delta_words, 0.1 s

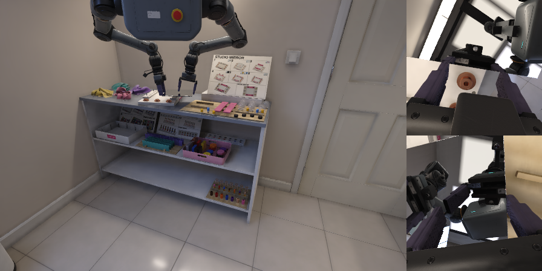R -114 317 1363, -19 98 0, 98 19 -1, 94. L -283 328 1365, 15 99 -1, -1 0 -100, 76. Base. Camera 1239, 0 44 90, 100 -1 0

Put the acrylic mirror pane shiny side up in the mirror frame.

R left 3 up 1 tipleft 1 L right 3 up 1 tipright 1 close 1 B502503513
